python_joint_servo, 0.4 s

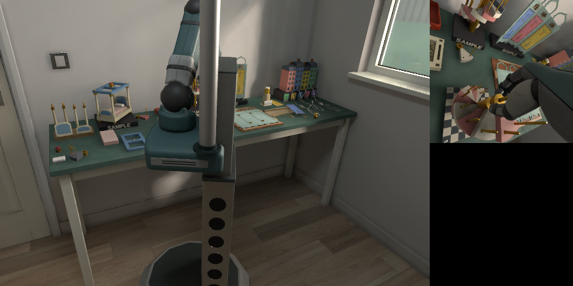R joints 104 31 110 6 -4, -62 -545 959, -3 8 -100, -18 -98 -7, 18, tips 15 30 124, 21 64 125, 4 63 125. Torso joints 672. Base. Camera -116 994 1479, 4 -89 -45, -100 -5 3
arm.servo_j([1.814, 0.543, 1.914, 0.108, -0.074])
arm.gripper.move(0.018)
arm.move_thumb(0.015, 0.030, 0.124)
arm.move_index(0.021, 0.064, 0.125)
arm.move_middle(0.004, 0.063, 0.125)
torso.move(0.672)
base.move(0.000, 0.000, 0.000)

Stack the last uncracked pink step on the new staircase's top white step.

arm.servo_j([1.813, 0.576, 1.912, 0.077, -0.079])
arm.gripper.move(0.003)
arm.move_thumb(0.015, 0.047, 0.119)
arm.move_index(0.020, 0.057, 0.123)
arm.move_middle(0.005, 0.052, 0.120)
